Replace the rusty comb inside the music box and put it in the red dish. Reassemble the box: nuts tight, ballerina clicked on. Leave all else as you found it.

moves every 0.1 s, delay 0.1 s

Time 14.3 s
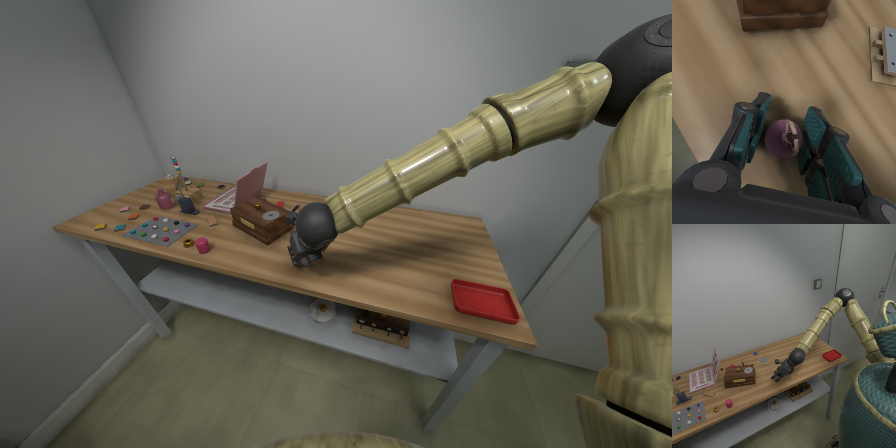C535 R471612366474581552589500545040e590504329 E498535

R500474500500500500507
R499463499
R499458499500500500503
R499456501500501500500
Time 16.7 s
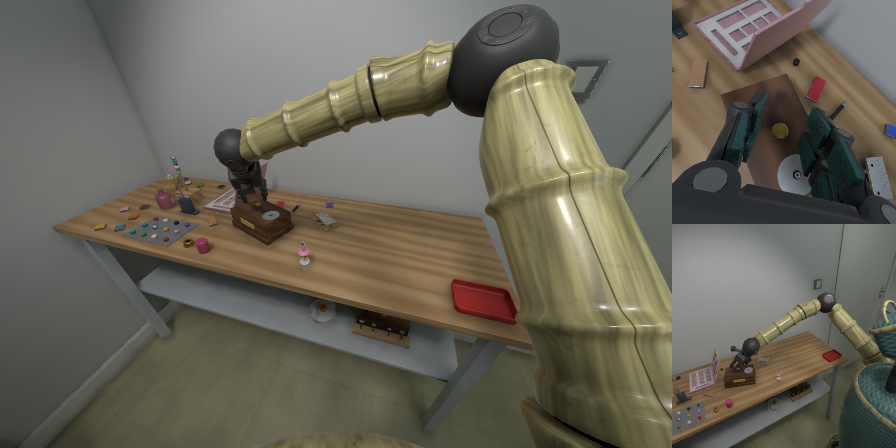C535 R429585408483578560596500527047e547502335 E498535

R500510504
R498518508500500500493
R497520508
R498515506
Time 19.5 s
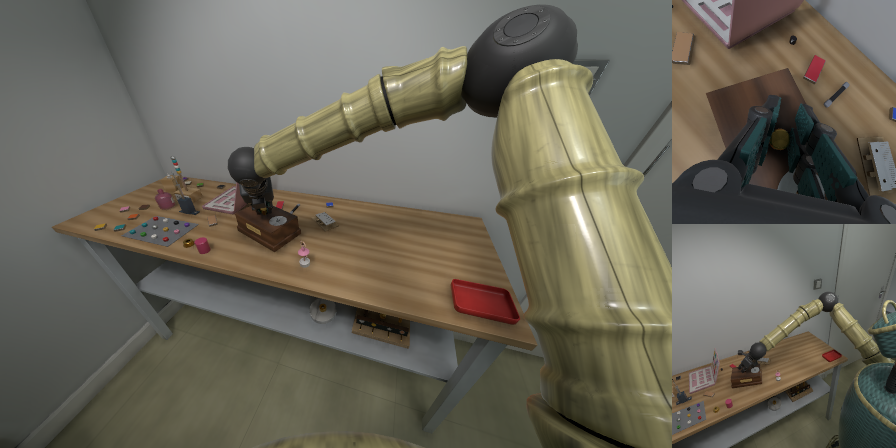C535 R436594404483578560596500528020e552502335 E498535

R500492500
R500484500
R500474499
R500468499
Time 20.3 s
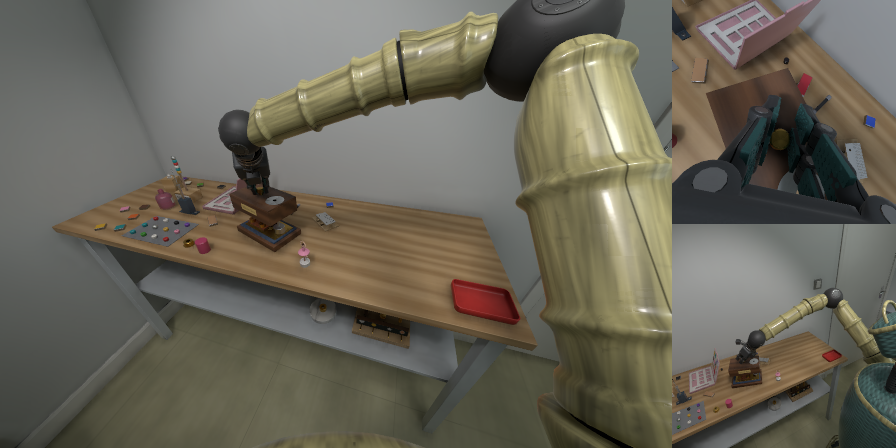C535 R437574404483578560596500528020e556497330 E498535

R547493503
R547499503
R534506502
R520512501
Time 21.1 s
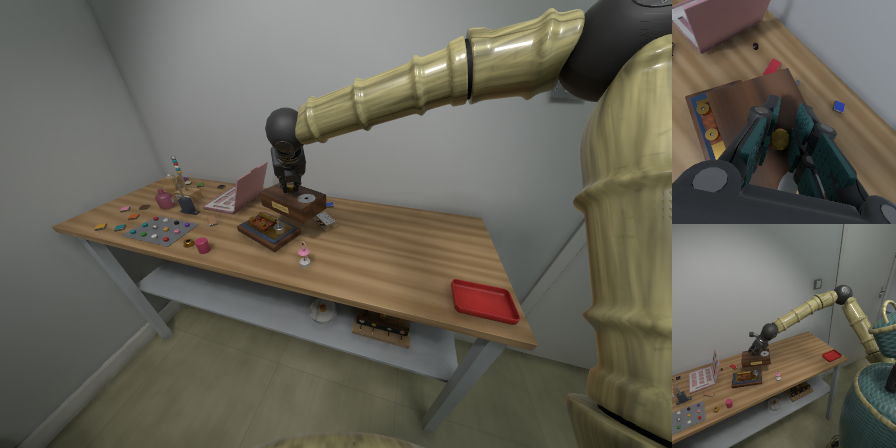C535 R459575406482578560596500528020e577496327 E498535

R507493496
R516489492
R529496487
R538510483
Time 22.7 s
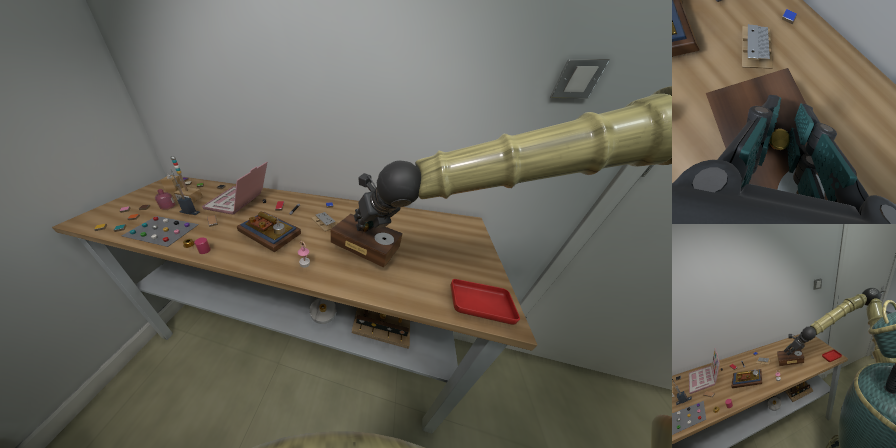C535 R515593382482577561596501528020e631508304 E498535

R500509500
hold
hold
hold
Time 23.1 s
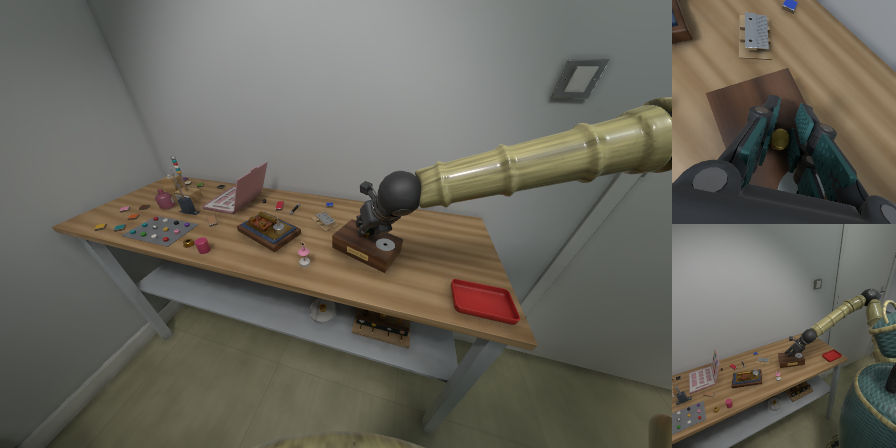C535 R517598381483578560596500528020e631510305 E498535

R500500500
R500502500
R499504500
R499505500
R500505499
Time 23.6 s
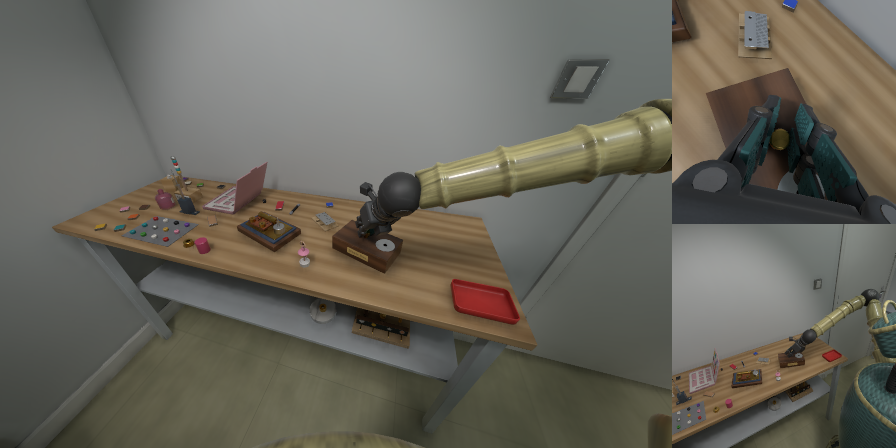C535 R517599381483578560596500527020e631510305 E498535

R500499500
hold
R499499500
hold
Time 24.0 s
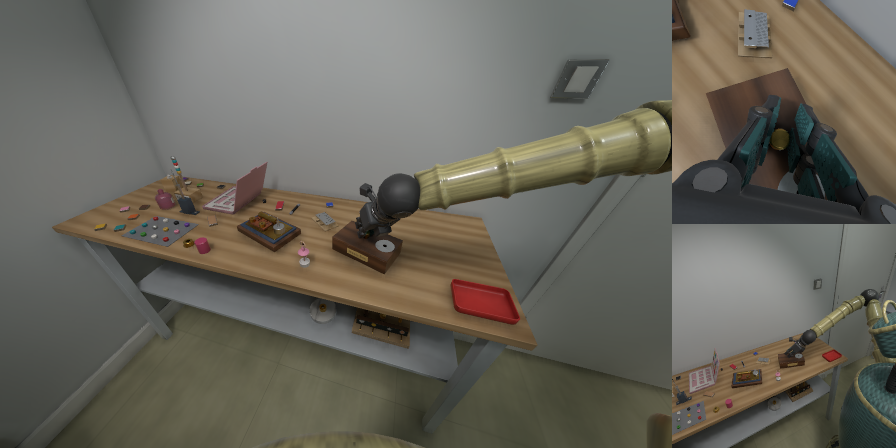C535 R517600381483578560596500528020e631510306 E498535

hold
hold
R500500499500500500512
hold
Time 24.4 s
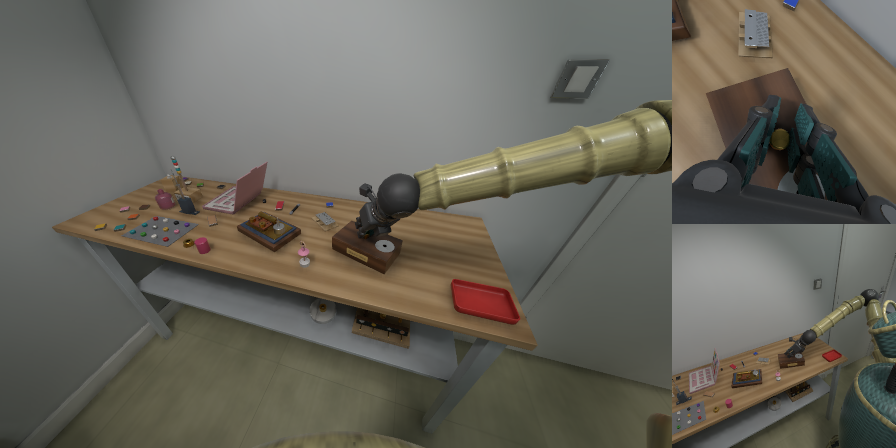C535 R516600381483578560596500528021e631510306 E498535

hold
hold
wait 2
R500489500
R498477500499502500500
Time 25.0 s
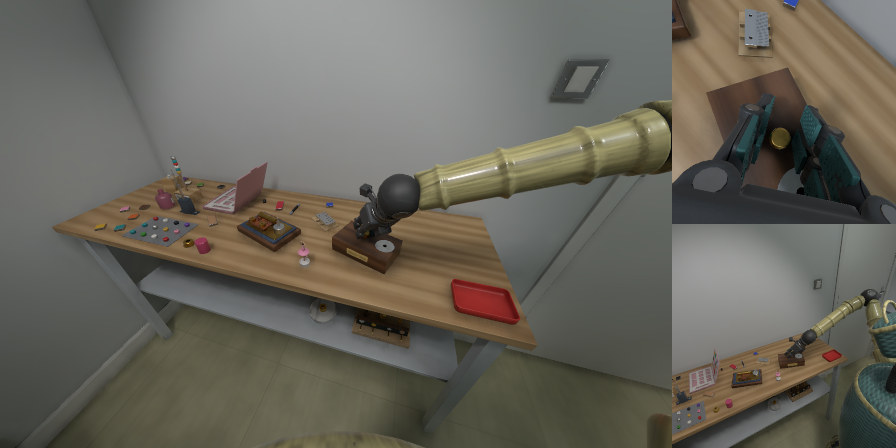C535 R517600381483578560596500528032e631510306 E498535

R491471501496510499500
R481473503492519498500
R466483506490523498500
R455493507489524499500
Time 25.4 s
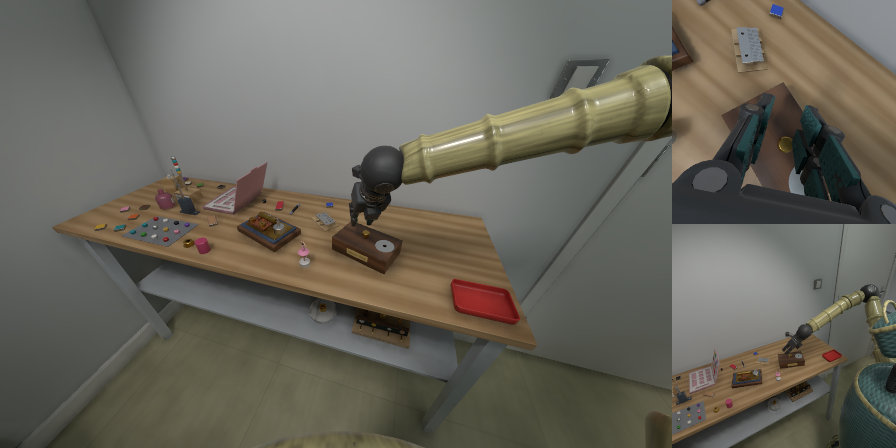C535 R511588382495583556600500509032e622501305 E498535

R450500508489524500500
R449501508490523502500
R449500508491523503500
R450500508491523503500
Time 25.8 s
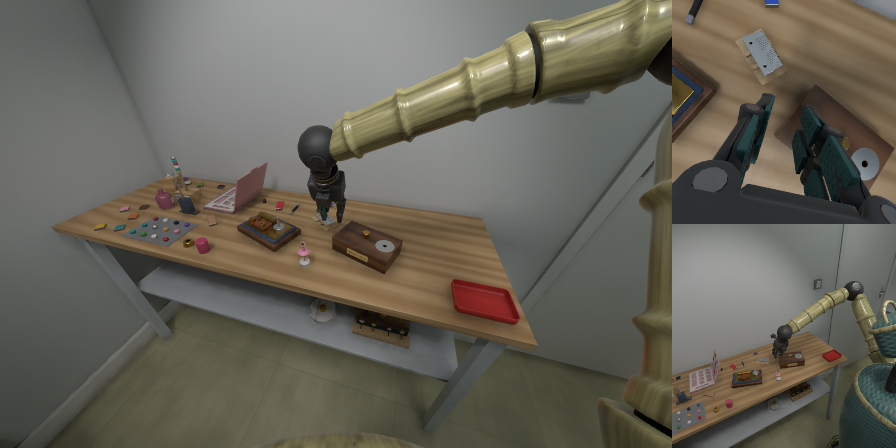C535 R490588386511591541596500473032e591492318 E498535

R450500508491523504500
R450500508491523505497
R450500508492523506500e454515520
R450500509493523507500e457517519
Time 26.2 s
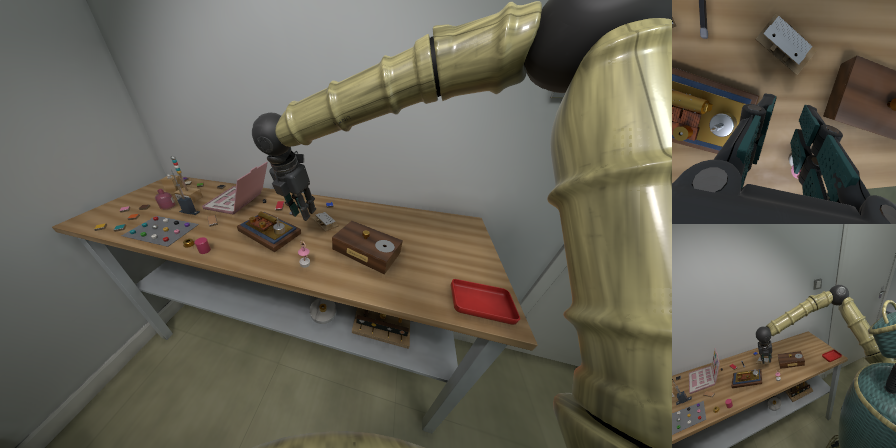C535 R468588389517596522581499441029e565494327 E498535

R451501509493522508500e459516515
R450501508494523509500e460516513
R452505508495524509500
R456509508495524510500
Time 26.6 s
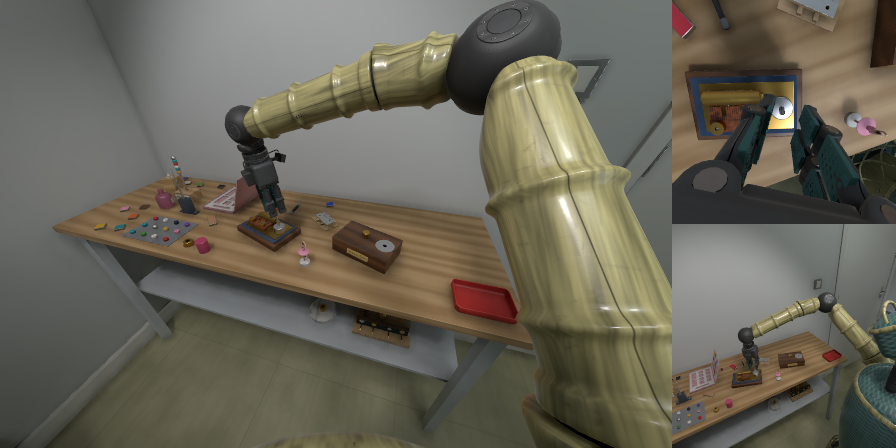C535 R446588393511599507555500417029e546501334 E498535

R472516505496520509500
R489519502498514506500
R498513501500507504500
hold
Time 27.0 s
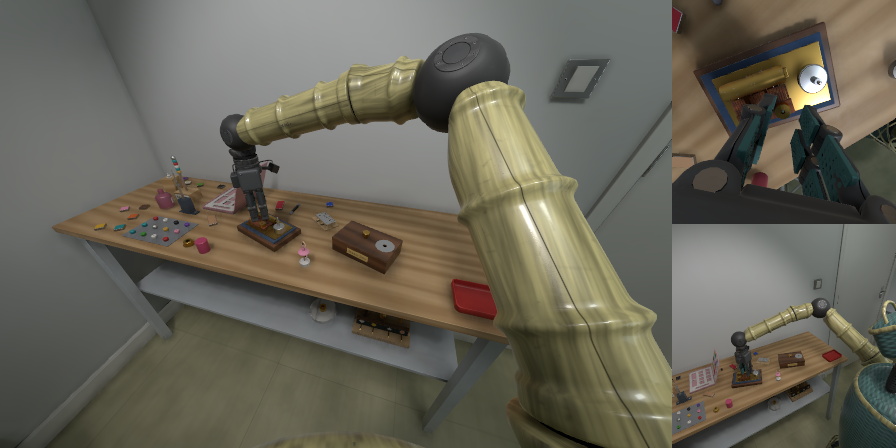C535 R436595394501600499531499405029e538508338 E498535

hold
R501500499500500500500
R501501500
R500508500
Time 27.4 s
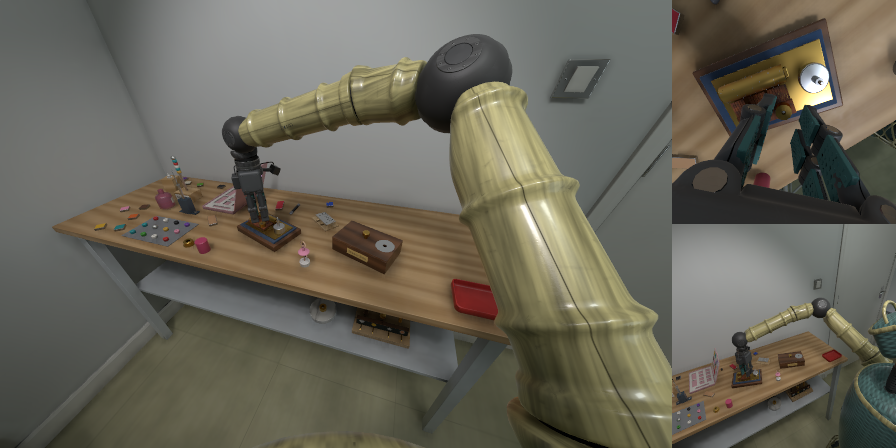C535 R436595394500600500531500405029e539508339 E498535

R500515500
R500517500
R500513500
R500506500
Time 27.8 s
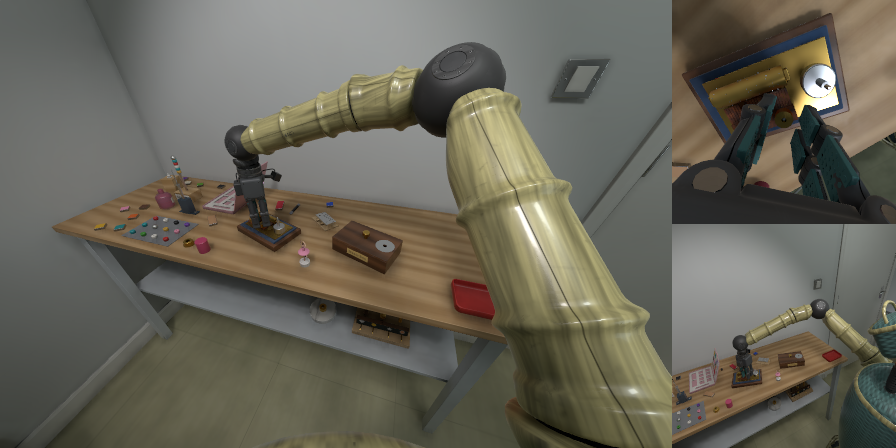C535 R436601394500600500531500405029e538510340 E498535

hold
R501500500500500500482
hold
R500500500
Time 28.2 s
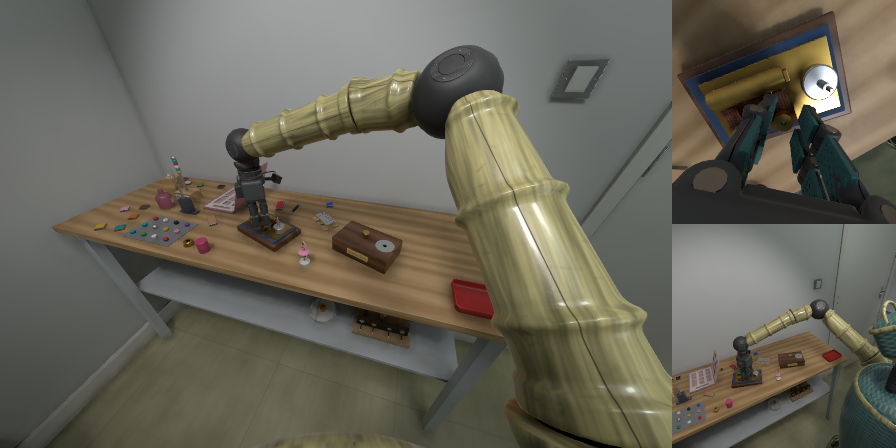C535 R436602394500600500531500405020e538511340 E498535

hold
hold
R500499500500500500494
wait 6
R500499500500478500500
R500499500500455500500
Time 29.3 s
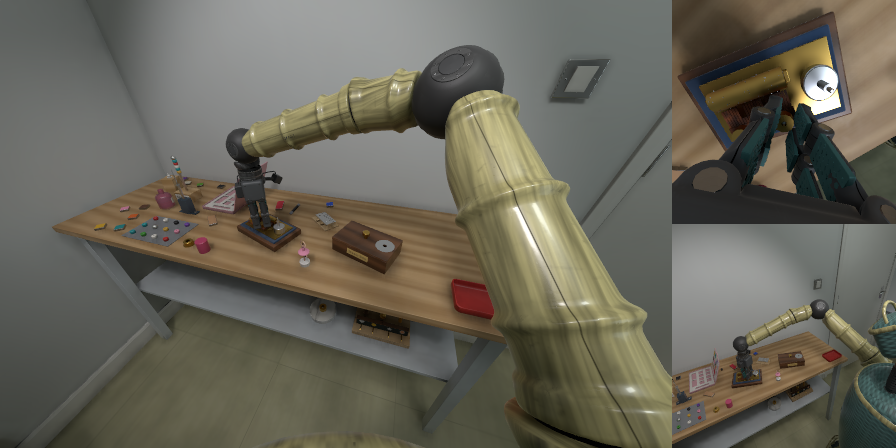C535 R436602394500600500534500406017e538511340 E498535

R500499500500447500500
R500499500500447501500
R500499500500447501500
R500499500500447500500
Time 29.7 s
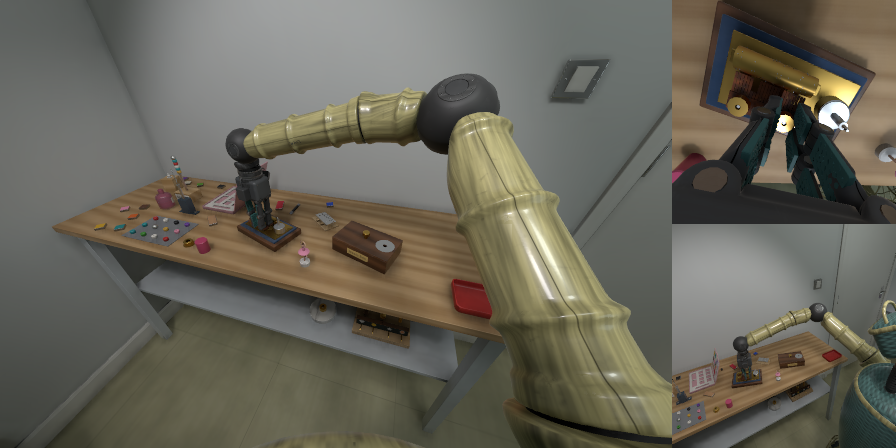C535 R436602394500600500591500458017e543518345 E498535

R500499500500447500500
R500499500499447500500
R500499500499447500500
R500499500500447500500
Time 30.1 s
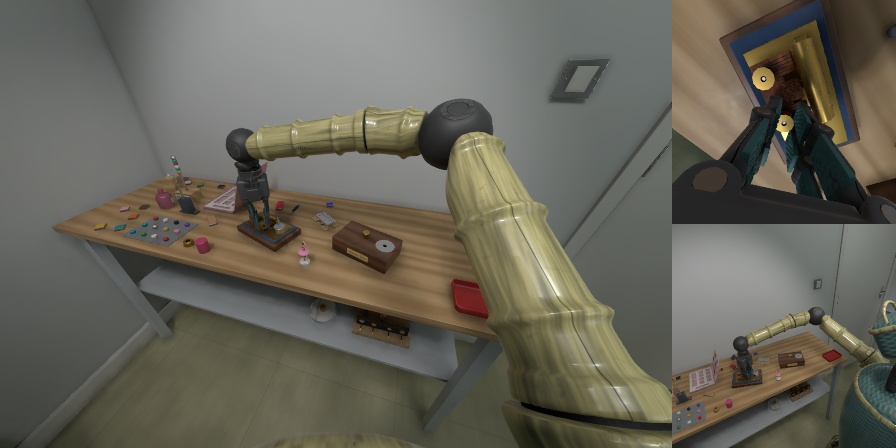C535 R436602394500600500593500536017e547527350 E498535

R500499500500448500500
R500499500500447500500
R500499500499447501500
R500499500499447500500
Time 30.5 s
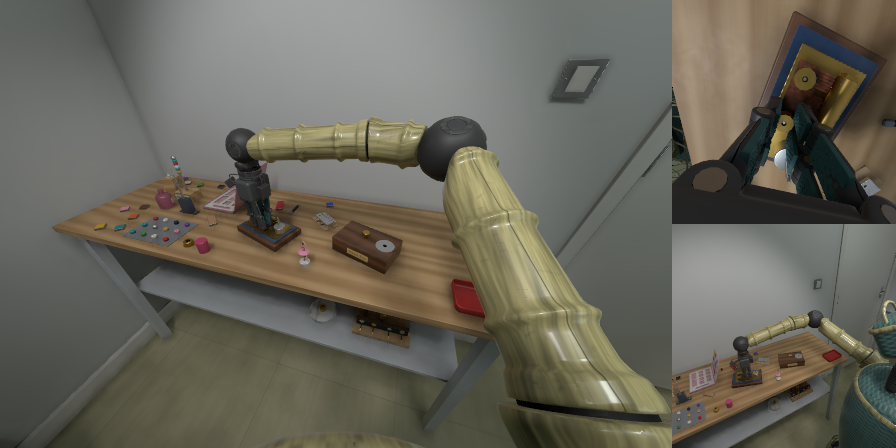C535 R436602394501600500548499588017e549534353 E498535

R500499500500447500500
R500499500500447500500
R500499500500447500500
R500499500500447500500
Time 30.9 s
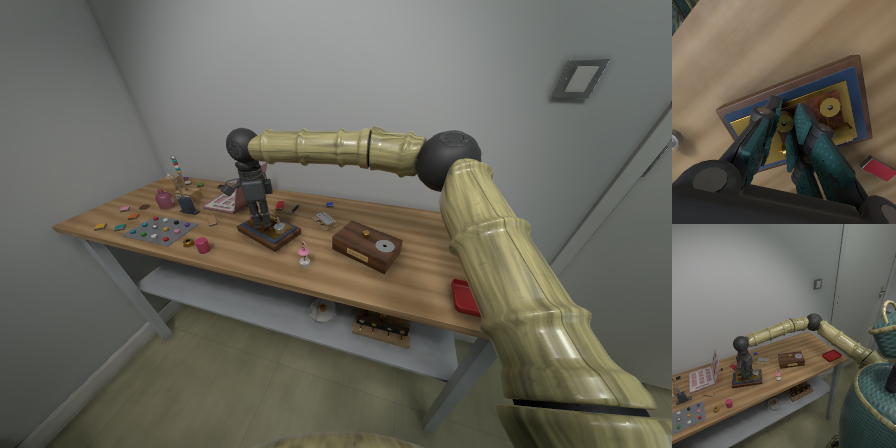C535 R436602394500600500461500592017e550540355 E498535

R500499500499447500500
R500499500499447500500
R500499500500448500500
R500499500500449500500
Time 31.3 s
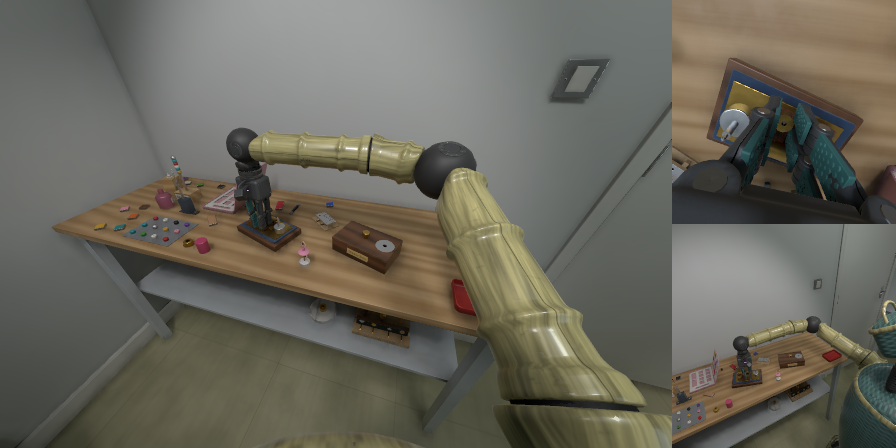C535 R436602394500600500407500537017e551546357 E498535

R500499500500450500500
R500499500500449500500
R500499500500449500500
R499499500500450500500
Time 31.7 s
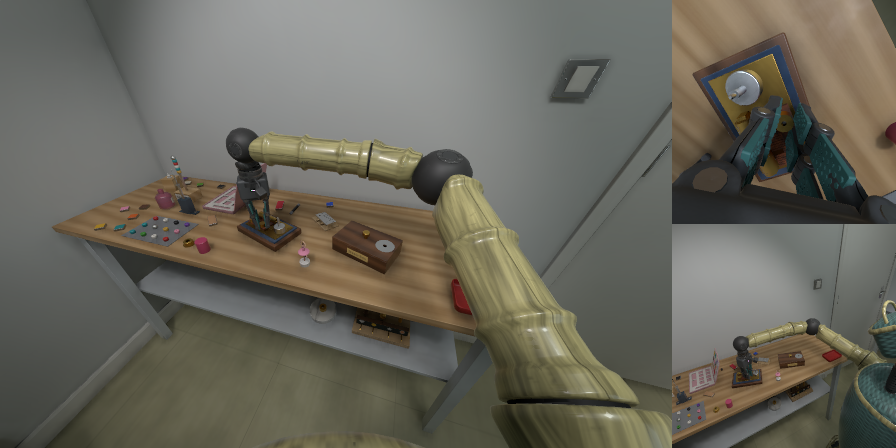C535 R436602394500600500407500462017e551550358 E498535

R499499500500465500500
R500499500500485500500
hold
hold
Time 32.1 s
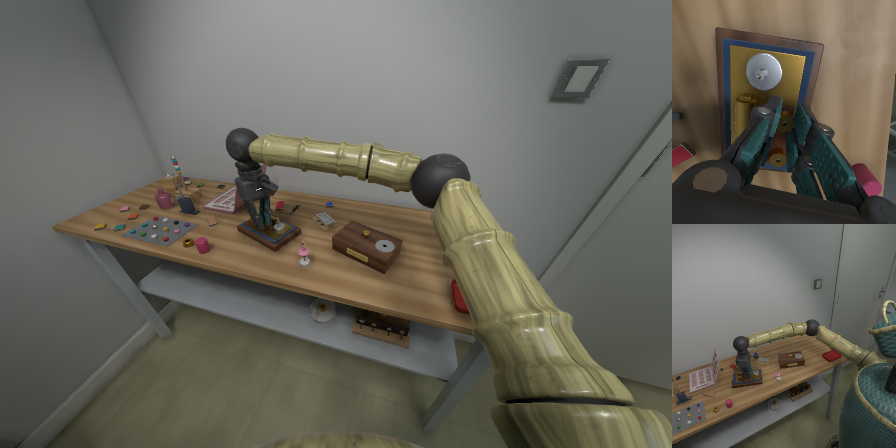C535 R436602395500600500431500428017e551552359 E498535

R500499500500512500510
R499499500500525500500
R499499500500538500500e499478494
R500500499500548500500
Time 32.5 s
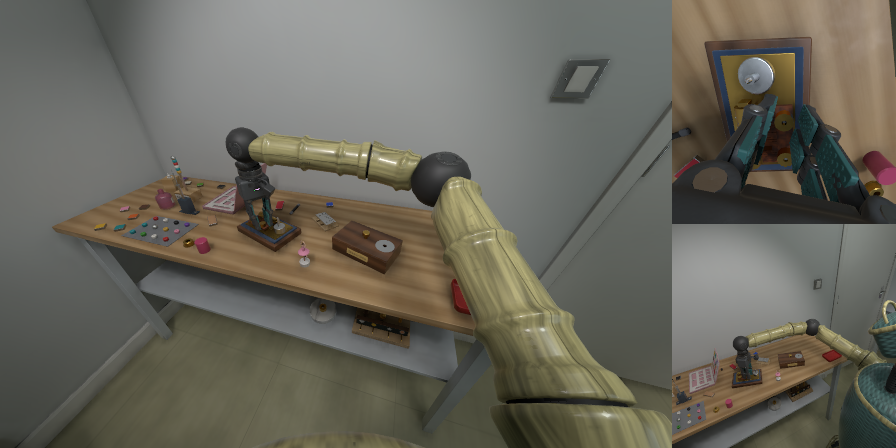C535 R436602395500600500419500441027e550551359 E498535

R500499499500552500500
R500501500500552500500
R500500500500553500500
R500498499501553500500
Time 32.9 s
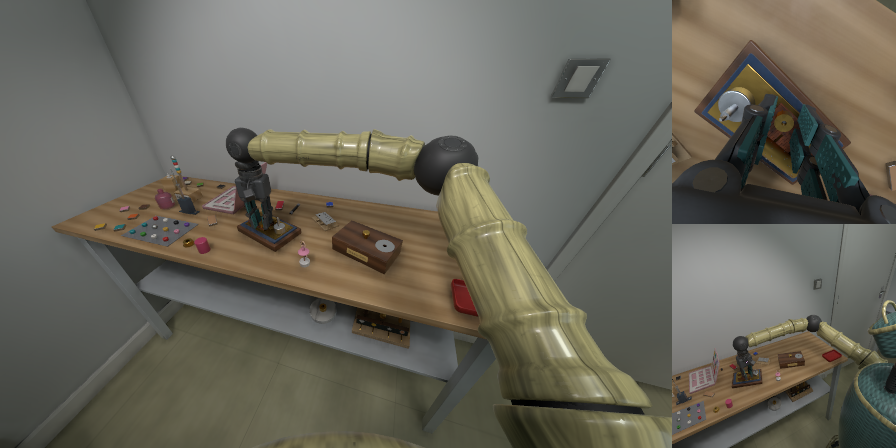C535 R436602394500600499402501522027e550543356 E498535

R500499500501552500500
R500500500500552501500
R500500500500553500500
R500499500500553500500
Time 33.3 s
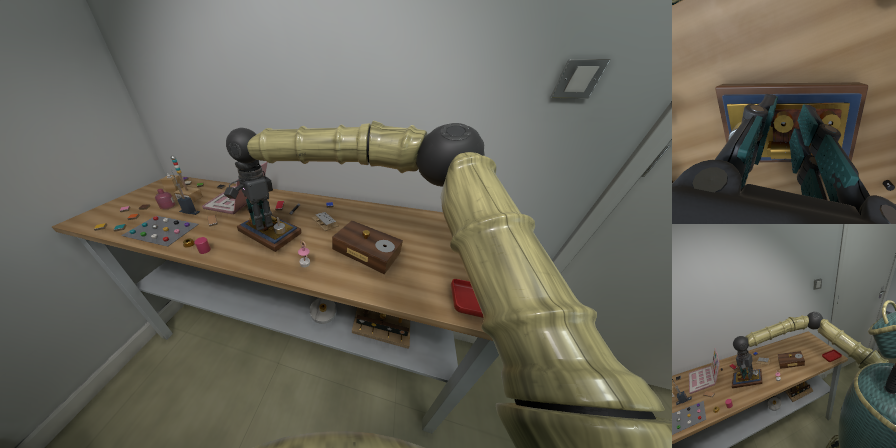C535 R436602394500600500439500579027e549537354 E498535

R499499499500552500500
R500500500500552500500
R500499500500552500500
R500499500500552500500
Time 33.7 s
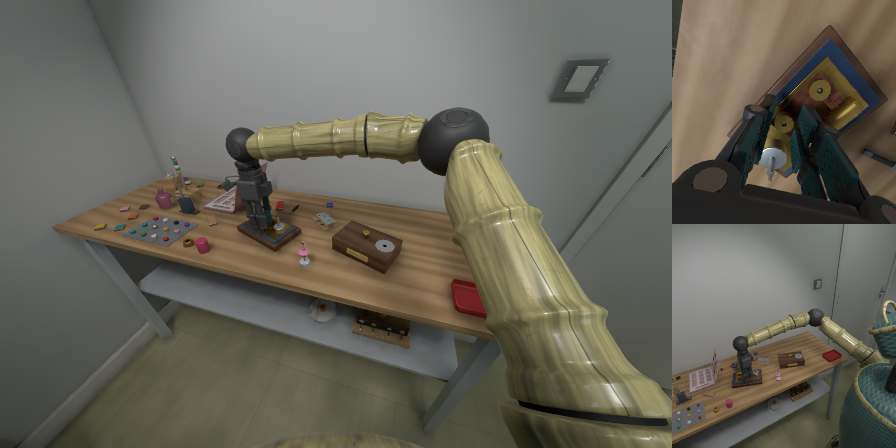C535 R436602395500600500524500597027e547530351 E498535

R500500500501553500500
R500500500501554500500e492478489
R500499499500553500500
R500498500500550500500
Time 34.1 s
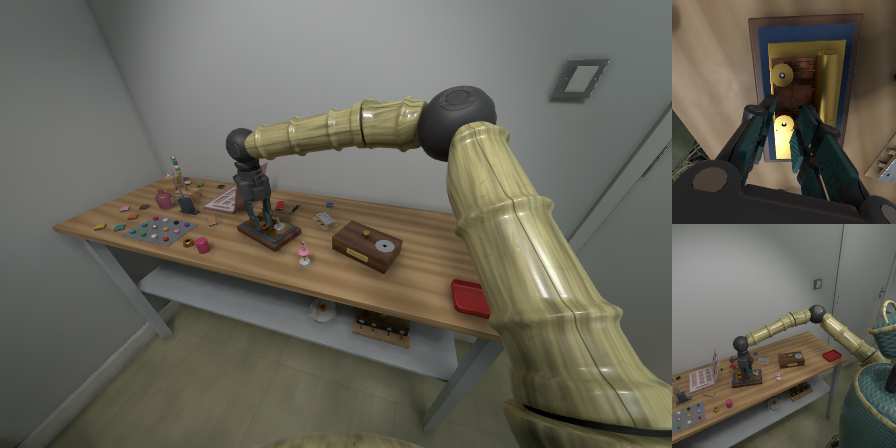C535 R436602394500600500586500550027e545522347 E498535

R500500500500548500500e494487492
R500500500500550500500
R500500500500553500500
R499499500501554500500
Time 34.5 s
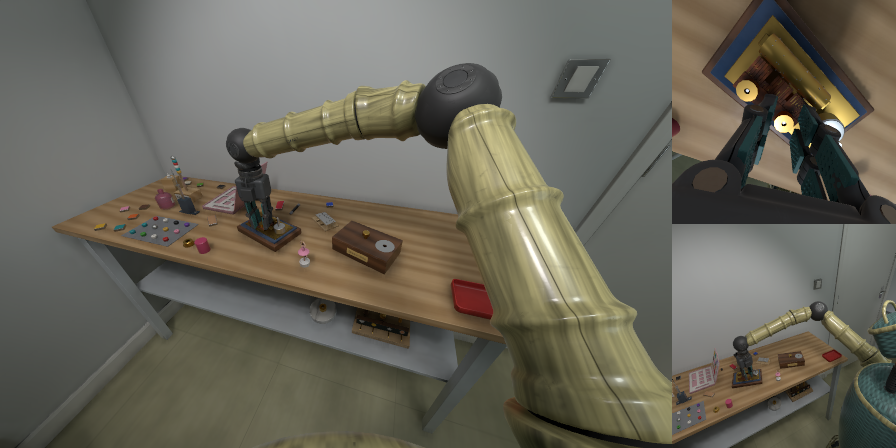C535 R436602394500600500597500477027e541515343 E498535

R500499500501555500500
R500499499500555500500
R500499500500551500484
R500499500500523500500
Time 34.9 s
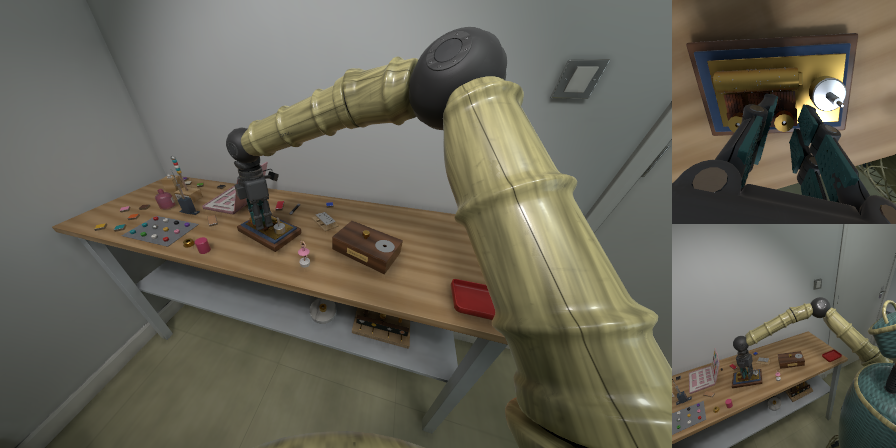C535 R436602394500600500550500413027e535506337 E498535

R500500500500490500500
R500500500500465500500
R500500500500451500500
R500500500500446500500
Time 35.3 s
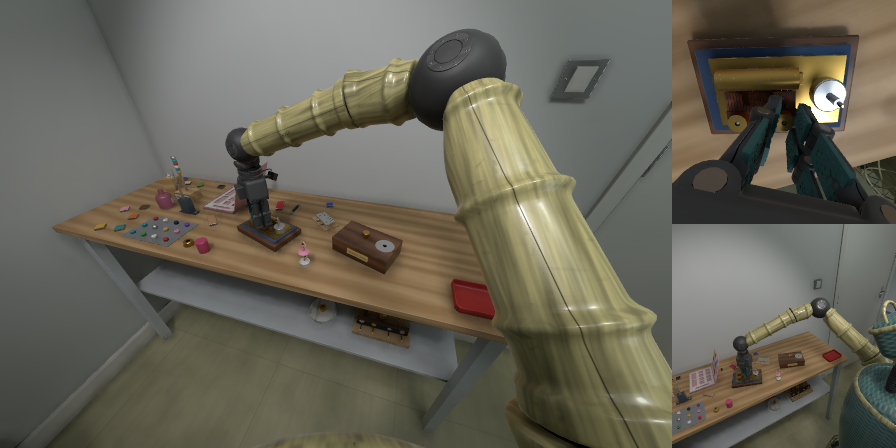C535 R436602394500600500567500426017e536507337 E498535

R500500500500444500500
R500500500499444500500
R500500500499445501500
R499500500499445501500
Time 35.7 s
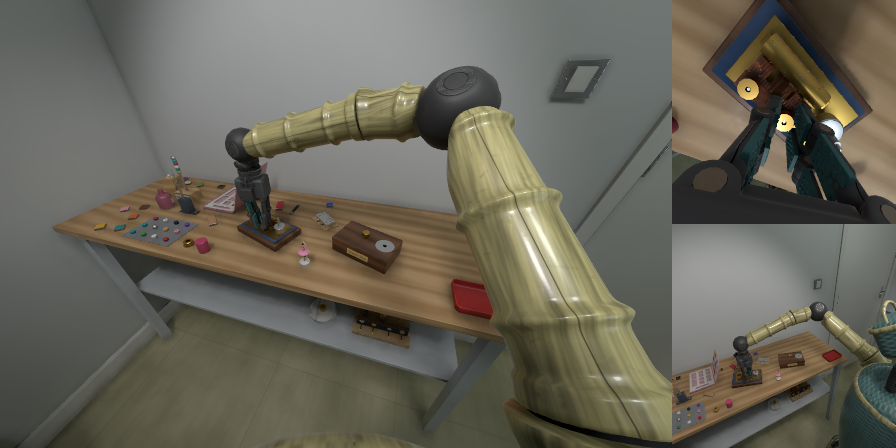C535 R436602394501600500600499500017e542516344 E498535

R499500500500445500500
R499500500500446500500
R500500500499447501500
R500500500499447501500
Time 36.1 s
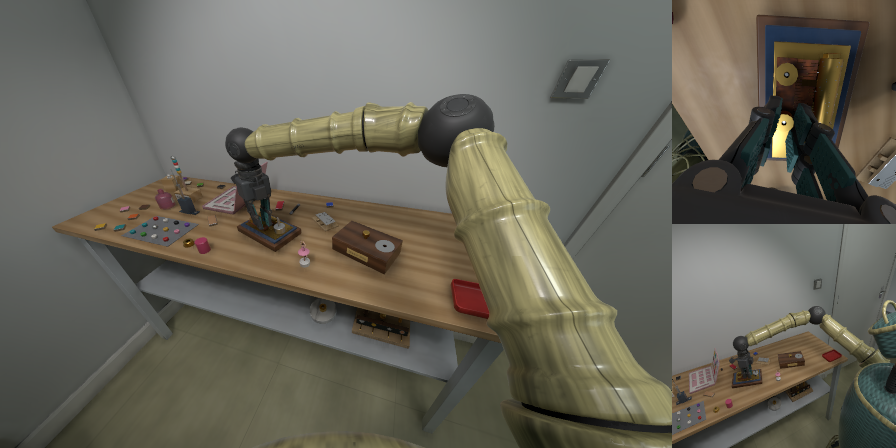C535 R436602395501600500568499573017e546525349 E498535

R500500500500447500500
R499500499500448500500
R499500499500448500500
R500500500499448500500
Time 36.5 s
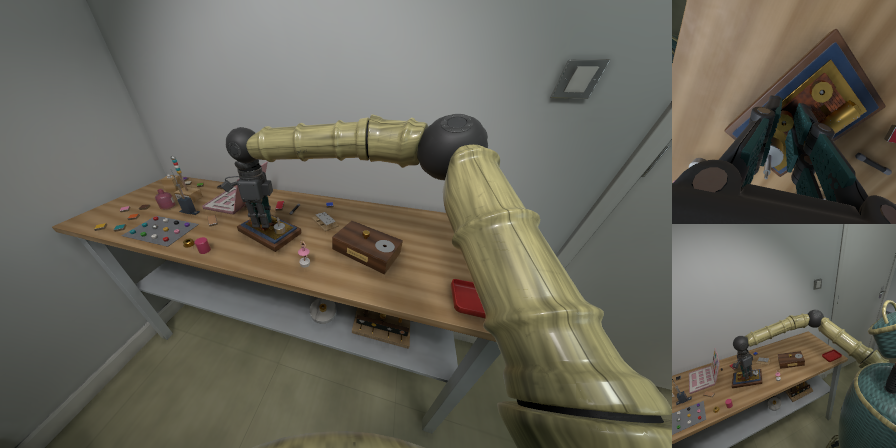C535 R436602395500600500496500600017e548533353 E498535

R500500500499448500500
R500500500500447500500
R499500499500447500500
R499500499499448500500
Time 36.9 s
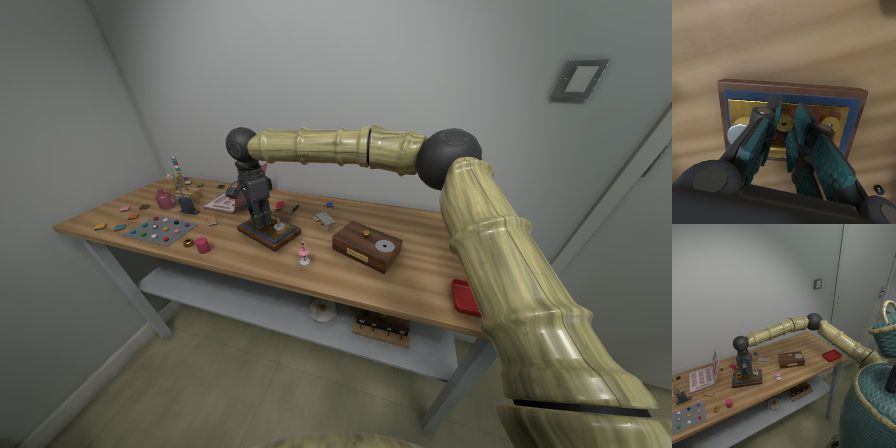C535 R436602395500600500426500567017e550539355 E498535

R499500499499448500500
R500500500500447500500
R500500500500447501500
R500500500499447500500
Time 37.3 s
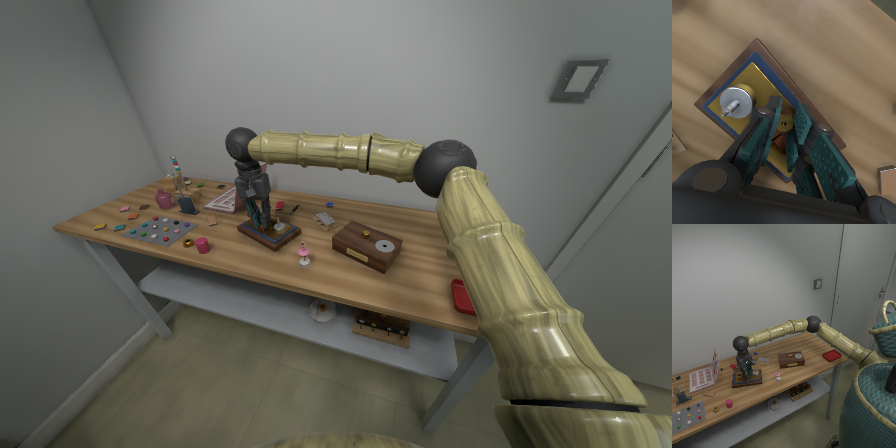C535 R436602395500600500400500495017e550545357 E498535

R499500499500448500500
R499500499500453500500
R499500499500471500500
hold
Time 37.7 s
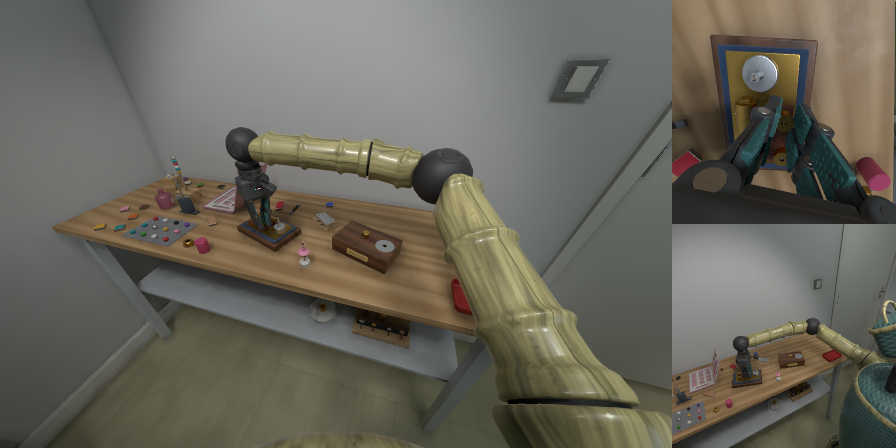C535 R436602395500600500428500431017e551549358 E498535

hold
R500500500500502500510
R500500500500512500500
R500500500500524500500
